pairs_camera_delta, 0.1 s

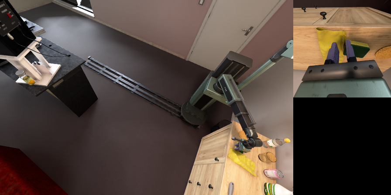R 821 454 1041, -10 58 81, 36 -74 57, 22. Base. Camera 1937, 8 -53 -84

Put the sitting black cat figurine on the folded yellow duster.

position x=+2 y=-15 z=-24
